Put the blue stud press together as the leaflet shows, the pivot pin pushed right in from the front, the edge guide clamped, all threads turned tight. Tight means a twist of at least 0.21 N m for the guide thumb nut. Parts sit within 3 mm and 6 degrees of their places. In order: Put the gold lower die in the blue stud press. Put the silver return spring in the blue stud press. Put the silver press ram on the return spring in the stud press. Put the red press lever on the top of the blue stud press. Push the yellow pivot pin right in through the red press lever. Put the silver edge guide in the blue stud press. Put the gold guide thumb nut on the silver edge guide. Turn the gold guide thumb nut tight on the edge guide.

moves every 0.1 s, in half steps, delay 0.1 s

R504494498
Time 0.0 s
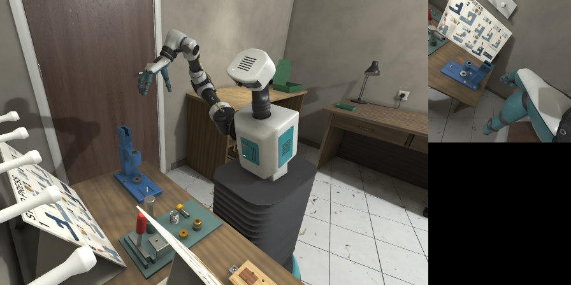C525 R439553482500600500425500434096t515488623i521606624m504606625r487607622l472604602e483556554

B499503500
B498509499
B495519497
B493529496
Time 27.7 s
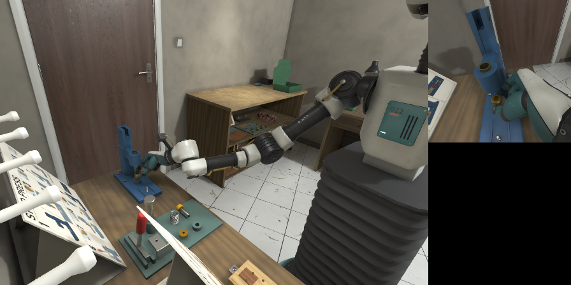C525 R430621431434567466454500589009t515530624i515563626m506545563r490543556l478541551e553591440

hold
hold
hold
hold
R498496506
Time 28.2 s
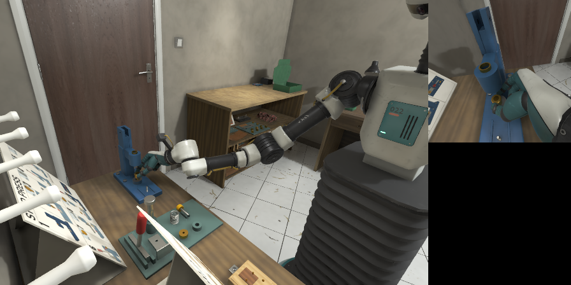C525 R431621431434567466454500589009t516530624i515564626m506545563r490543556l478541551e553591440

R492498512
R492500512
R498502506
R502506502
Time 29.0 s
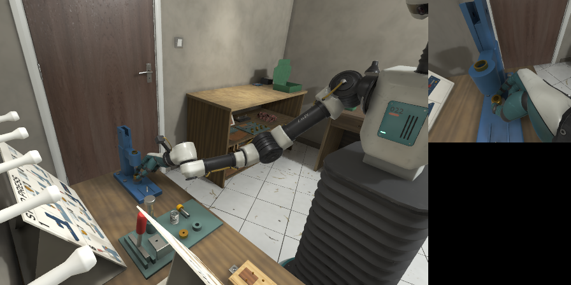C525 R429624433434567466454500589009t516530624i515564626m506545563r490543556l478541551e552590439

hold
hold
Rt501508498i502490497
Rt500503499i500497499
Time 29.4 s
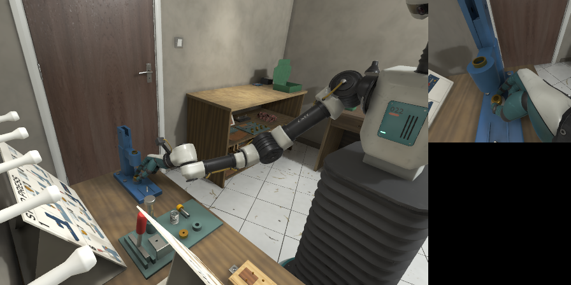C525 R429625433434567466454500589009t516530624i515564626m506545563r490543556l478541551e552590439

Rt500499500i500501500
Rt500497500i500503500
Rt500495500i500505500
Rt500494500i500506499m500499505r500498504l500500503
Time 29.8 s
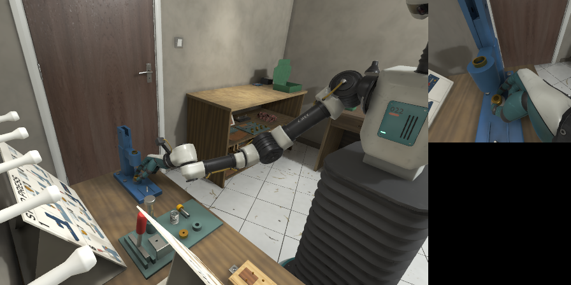C525 R429625432434567466454500589013t515528624i515566626m506545563r490543556l478541551e552590439

Rt500496501i500504500m500498507r500499504l500499503
Rm500499508r500498507l501497504
Rm500500506l501498505
Ri500499500m500500504r500500504l500500503
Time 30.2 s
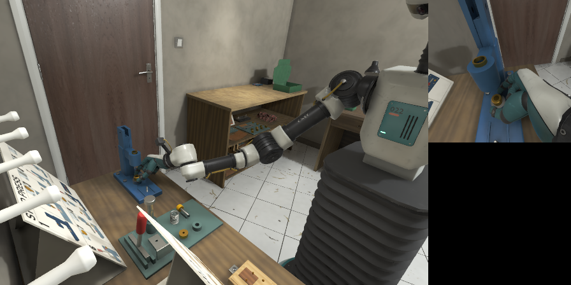C525 R429625432434567466454500589019t515523625i515571626m506543570r490541561l479539555e552590439

Rr500500502l500500503
Rm500500502r500500502
hold
Rl500500501
R516494508t500498500i500502500
R538490521r500499501
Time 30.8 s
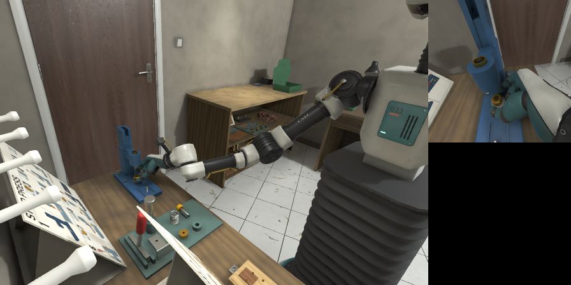C525 R429625432434567466454500589019t515523625i515571626m506543574r490541565l478539559e552590439

R557488523502498498500t500496500i500503500
R558486511508494496500
R552486485516486492500
R543488463522480485500
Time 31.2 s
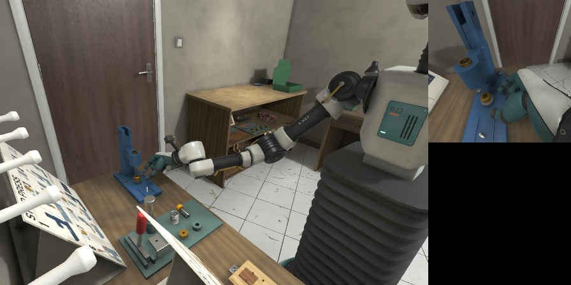C525 R438624436435568466453499588024t515520625i515574626m506543574r490540566l478539559e559595448

R535488447526476481500
R531488443528474481500
R531488445528474481500
R533488447528474483500
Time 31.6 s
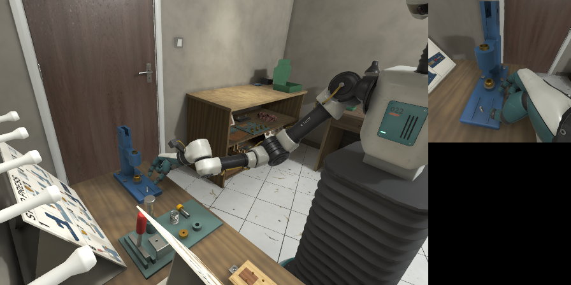C525 R445623427449580470439491579025t515519625i515574626m506543574r490540566l478539559e562597447

R533490447528474481500
R531490447528474481500
R529488447526474481500
R531490447526474483500
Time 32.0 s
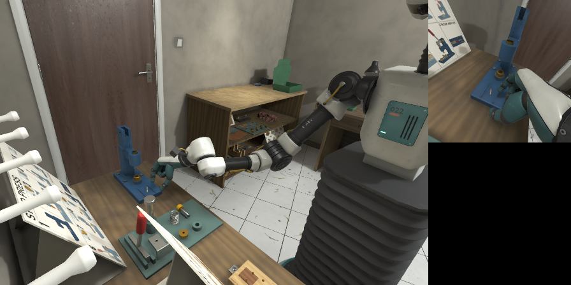C525 R452622417465591478425486565025t515519625i515574626m506543574r490540566l478539559e562598439

R531490447528474483500
R531492447528474483500
R531490447528476481500
R533492447528476481500
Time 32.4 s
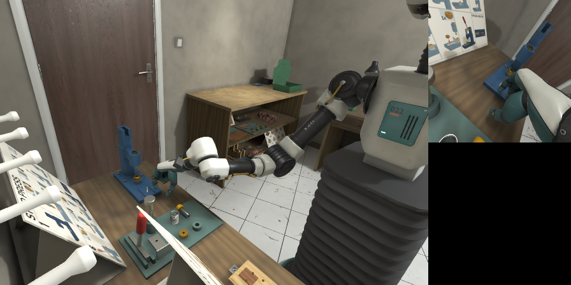C525 R458621406479597491413486547025t515519625i515574626m506543574r490540566l478539559e562598429

R533492445528474481500
R533492445526474483500
R533490443526474483500
R533492443528476483500
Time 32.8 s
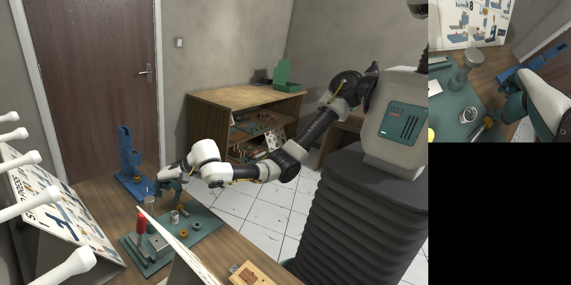C525 R464620396492599507405491529025t515519625i515574626m506543574r490540566l478539559e562596417

R531492447526478483500
R527494457520482486500
R519494472512486492500
R512496486506494496500
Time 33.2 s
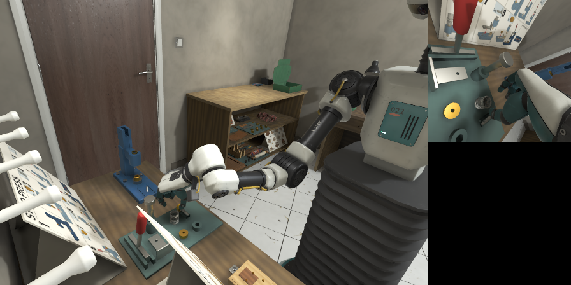C525 R470619386501597523401498513025t515519625i515574626m506543574r490540566l478539559e563593406

hold
R502496500
hold
hold
hold
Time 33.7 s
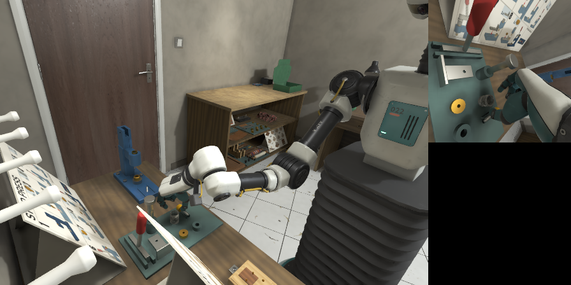C525 R471619385503597526401500510025t515519625i515574626m506543574r490540566l478539559e564592405

R502512500
R502528500t500507500i500495500
R504536500
R502528500t500507500i500495500
R502516500t500506500i500494500
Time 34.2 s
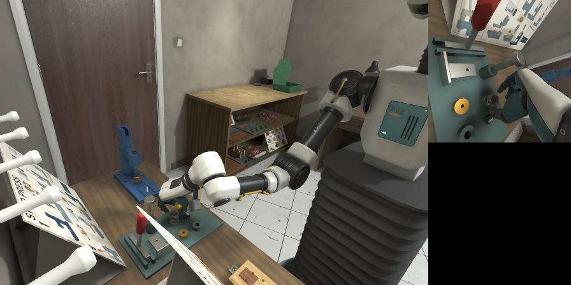C525 R471624385503597526401500510018t515524625i515571626m506543574r490540566l478539559e564593405

R502504500t500505500
Rt500502500i500494500
Rt500504499i500496499
Rt501509497i501492497m500500498r500501498l501500498
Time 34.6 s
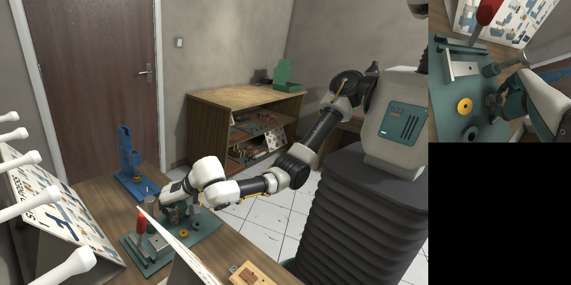C525 R471627385503597526401500510013t515527625i515567626m506543574r490540566l478539559e565594406

Rt501513496i502489496m500500497r500500497
Rm500500497r500500497l501501497
Ri501489497m500500497r500500497
Rm500500497r500500497l501500498
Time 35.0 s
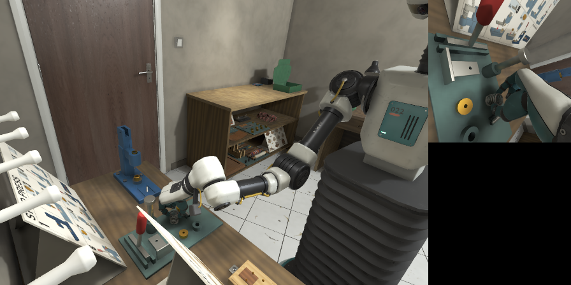C525 R471627385503597526401500510011t515529624i516566625m507543571r490540563l479540557e565594406

Rm500500497r500500497l500500498
hold
R502482502m500500497r500500497l500500498
R498456504500498500500
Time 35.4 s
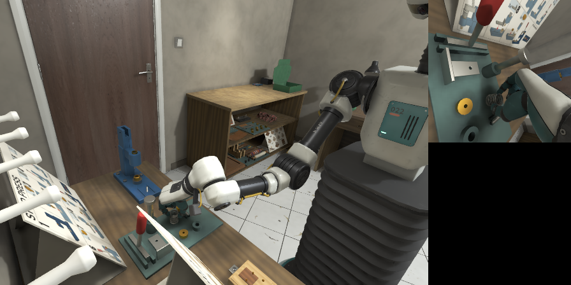C525 R471627385503597526401500510011t515529624i515566625m507543568r490540560l479540554e565594406

R482434518498492502500m500500497r500501497l500501498
R461430541498484502500
R443434561498476500500m500501498l500501498
R434434570496472500500m500501498r499501499
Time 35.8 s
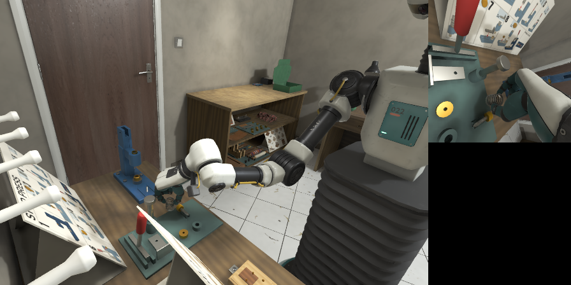C525 R466615390500597525400499503011t515529624i515566625m507544565r491541557l479541552e561592408

R432434572496470500500
R434436572496470502500
R434434570496470502500m500501499r500502499l500501500
R434434572496470502500
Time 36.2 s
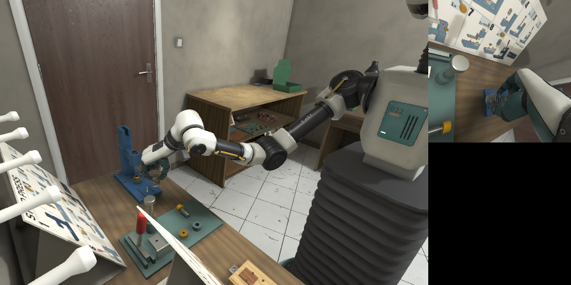C525 R452603405495597522402499482012t515529624i515566625m507544563r490541557l478541551e549586421

R432434572498472502500
R432440574500476502500
R434444576502482502500
R438450575506486502500
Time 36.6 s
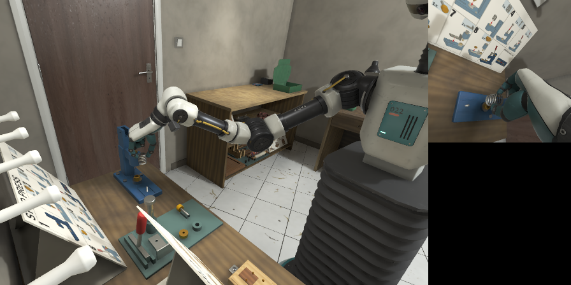C525 R438592419491598520407499465012t515529624i515566625m507545562r490543556l478542551e539574432

R449468563506492502500
R467494541506496502500
R484510520504498500500
hold
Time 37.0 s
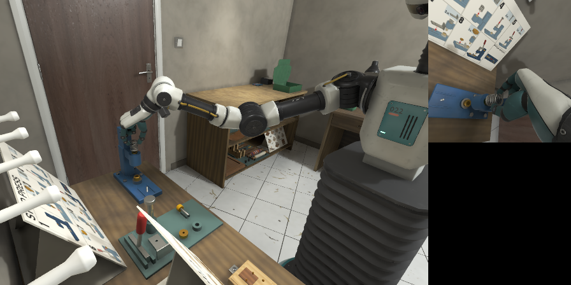C525 R428588431490597523409500459012t515529624i515566625m507545562r490543556l478542551e532560433

hold
hold
R506496500500500502500
hold
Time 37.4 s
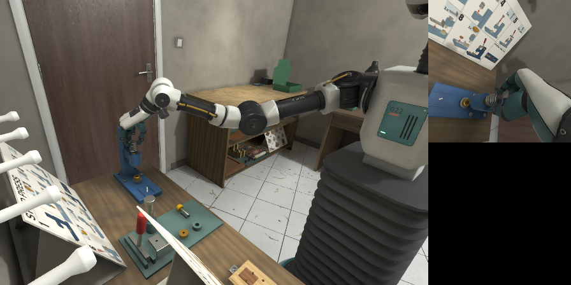C525 R428589431490597523409500459012t515529624i515566625m507545562r490543556l478542551e531559433

Rt499511497i502488497
hold
hold
R504500500
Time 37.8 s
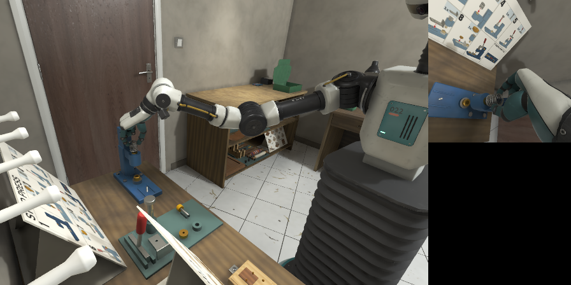C525 R428589431489597523409500459012t514529624i515566625m507545562r490543556l478542551e532560433

R506506500
R506510500
R504510500t502511497
R504506500
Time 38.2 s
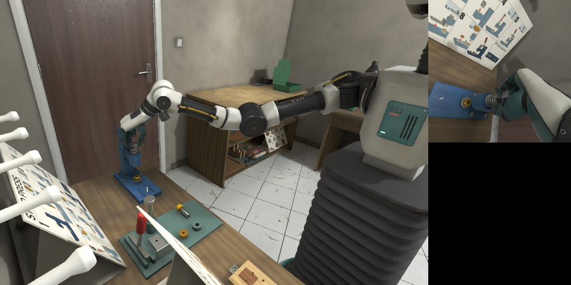C525 R428591431489597523409500459012t513529624i515566625m507545562r490543556l478542551e532561434

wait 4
Rt501509498i501492498
Rt500503499i500497499
Rt500499500i500501500
Rt500497500i500503500
Rt500496500i500504500
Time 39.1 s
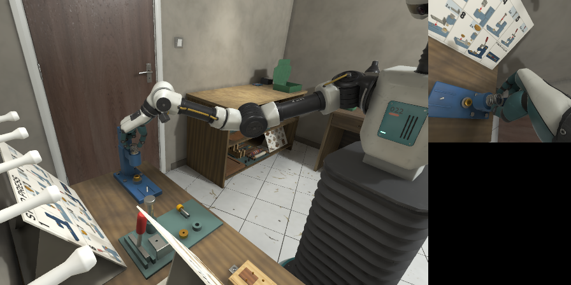C525 R428592431489597523409500459014t514527624i515567625m507545562r490543556l478542551e532561434

hold
Rt500497500i500501500m500499502r500499501l500499501
Rm500499505r500500503l500500503
Rt501499500i500501500m500499506r500499504l501498505
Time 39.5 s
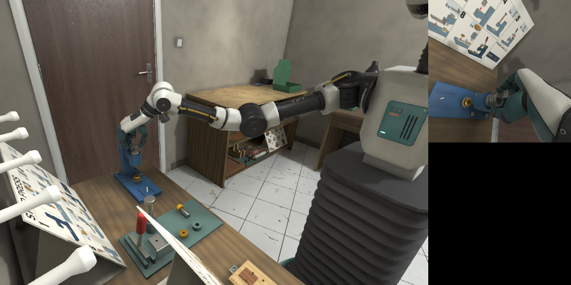C525 R428592431489597523409500459019t514524624i515571625m507545563r490543556l478542551e532561434

Rm500500506r500497504l500499503
Rm500500506r500498506l501498505
Rm499499505
Rr500500504l501499503
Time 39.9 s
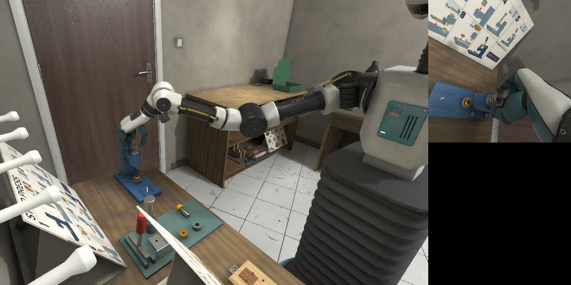C525 R428592431489597523409500459020t515523624i515571625m507544570r490540562l478540556e532561434

Rm500500502l500500502
R508484494500502500500t500495500i500505500
R512466484500506500500r500500501
R523466461498514500500t500495500
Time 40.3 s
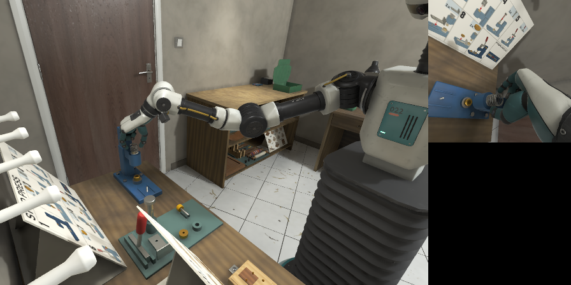C525 R428591431490597523409500460021t515522624i515573625m506544574r490540565l478539560e532561434

R536486433498522500500i500501500
R548508411496530498500
R550514403496534500500
R552516403496536500500
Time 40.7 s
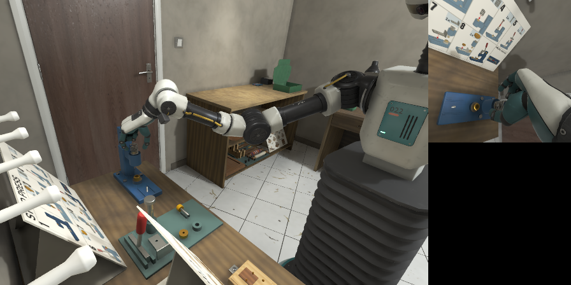C525 R434589419493597523404500473028t515517624i515576625m507544574r490540566l478539560e535566427

R552516403496536500500
R552516405496536498500
R552516405496534498500
R552516403496534498500
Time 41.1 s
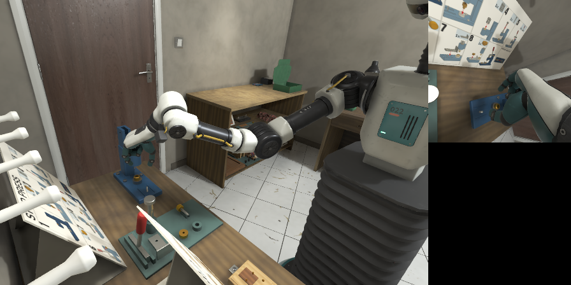C525 R443592400498598521400499497028t515517624i515576625m507544574r490540566l478539560e541571413

R550514405496534500500
R544512415496530500500
R536510433498524500500
R525506455498516500500
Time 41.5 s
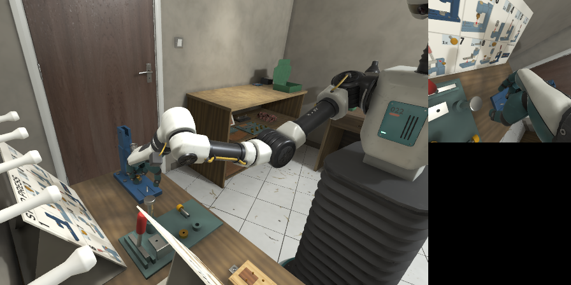C525 R452596381503598517402500520028t515517624i515576625m507544574r490540566l478539560e546570398

R514500480500508500500
hold
hold
hold
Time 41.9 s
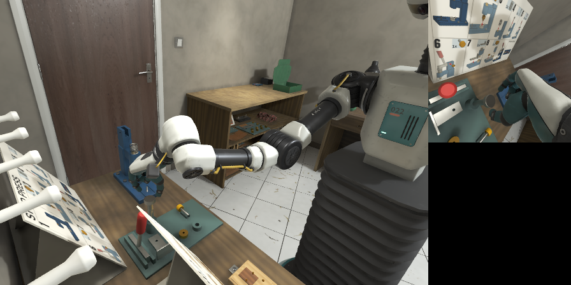C525 R455597375505598517404500527028t515517624i515576625m507544574r490540566l478539560e548568394

R504510500
R504526500498500500500t500505500i500496500
R504534500
R502528502i500496500
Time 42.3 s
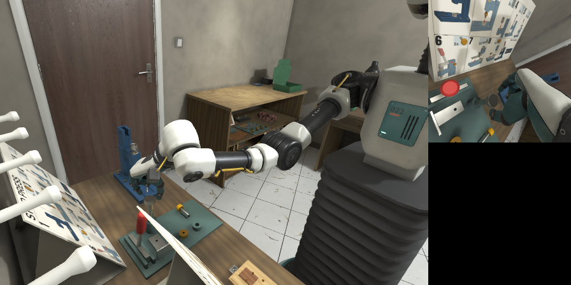C525 R455601375505599516404500527025t515519624i515575625m507544574r490540566l478539560e548569394

R502514500t500504500i500496500
Rt500503500i500496500
Rt500503500i500496500
Rt500503500i500496500
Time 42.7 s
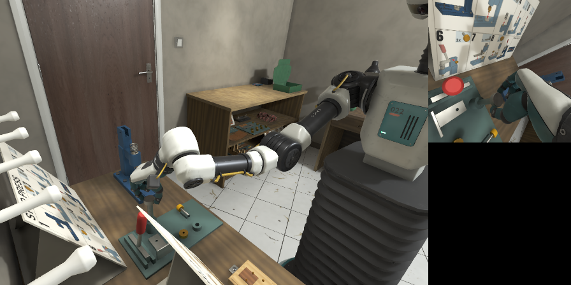C525 R455604375505599516404500527018t515524624i515570625m507544574r490540566l478539560e548570395

Rt500504500i500496500
Rt500502500i500498500
Rt501507498i501492498m500500498r500500498l501500498
Rt501513496i502487496m500500497r500500497l501500497
Rt501515496i502485496m500500497
Rt501516496i502485496m500500497r500500497l501500497
Rm500500497r500500497
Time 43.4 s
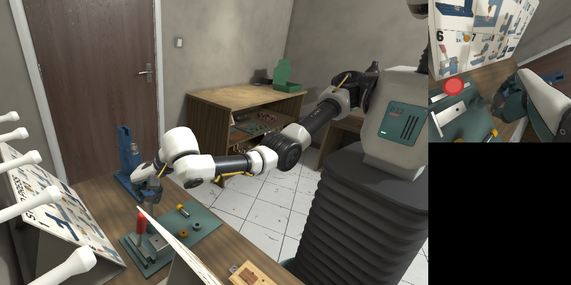C525 R455604375505599516404500527015t515526624i515567625m507544571r490540563l479539557e549570395

R504480502m500500497l501500498
R504454500m500500497r500500497l500500498
R502430500
R502418500t501515496m500500497r500501497l500500498
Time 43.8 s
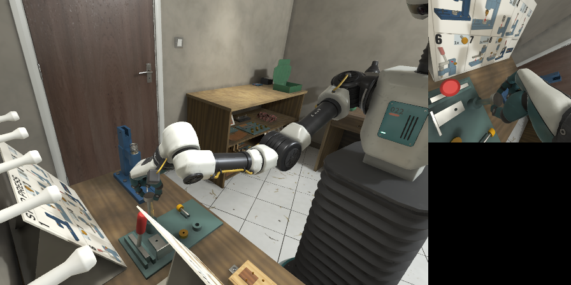C525 R455600375505599516404500527015t515526624i515567625m507544567r490540560l479539554e548570395

R496424514500498500500
R485432536500494500500m500500497l500501498
R471438563502490500500m500501498r499501498
R464440579500486500500
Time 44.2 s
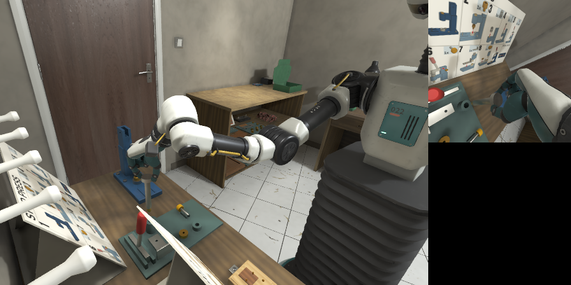C525 R453586380504599516403500525015t515526624i515567625m507544564r491541558l479540552e545565395

R460442587500484500500
R458442589500484500500m500500499r500502499l500501499
R458440589500484500500
R458438589500484502500
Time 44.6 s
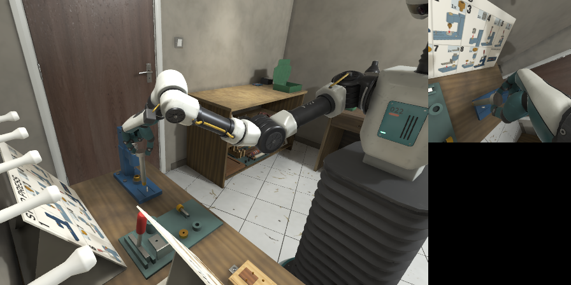C525 R444576397503599517401501514015t515526624i515567625m507545563r490542556l478541551e538561405

R458442589500484502500
R458442589500484502500
R458442587500484500500
R462446581500484500500
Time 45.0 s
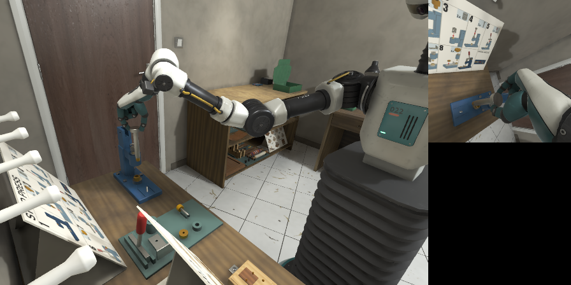C525 R435565415501599517400500503015t515526624i515567625m507545562r490543556l478541551e531553416

R468452571500486502500
R475460559500490502500
R483476542500494502500
R493496526500496502500
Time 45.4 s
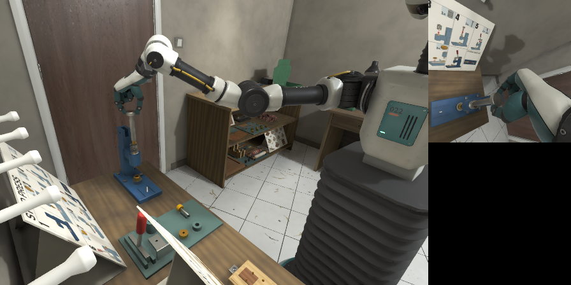C525 R428557429500599517400501494015t515526624i515567625m507545562r490543556l478541551e527539423

R500510510
R502506504
hold
hold
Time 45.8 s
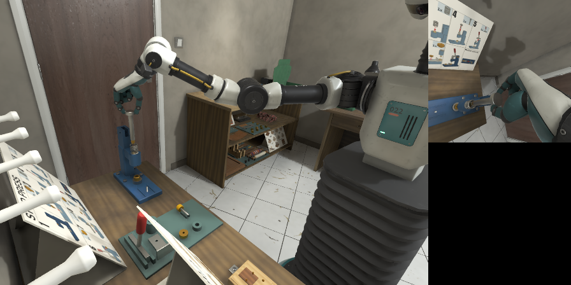C525 R427559432499599517400500493015t515526624i515567625m507545562r490543556l478541551e527538425

hold
hold
hold
hold
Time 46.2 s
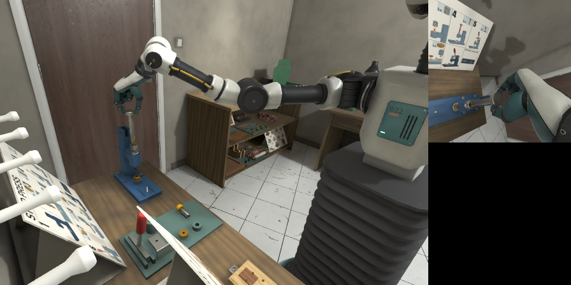C525 R427559432499599517400500493015t515526624i515567625m507545562r490543556l478541551e527538425

hold
R508494500
R510494498
hold
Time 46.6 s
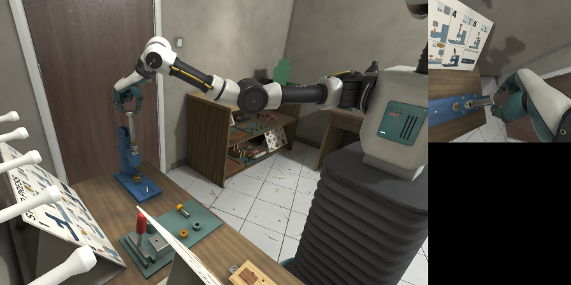C525 R427559432499599517400500493015t515526624i515567625m507545562r490543556l478541551e527538425

hold
R506496500
hold
hold
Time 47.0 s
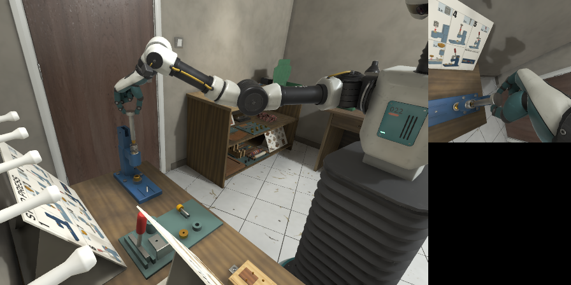C525 R428559431499599517400500493015t515526624i515567625m507545562r490543556l478541551e527539425

R506504502
R506516502
R504530502
R504532500
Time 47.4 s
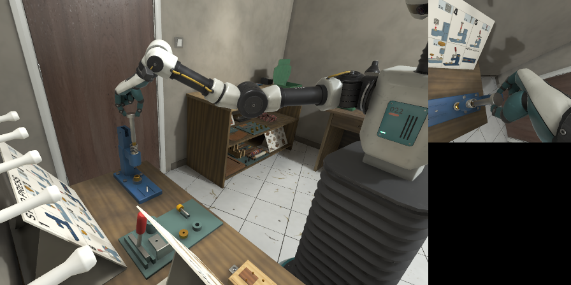C525 R428562432499599517400500493015t515526624i515567625m507545562r490543556l478541551e527541426

R506530498
R506524498
R506522500
R506524502
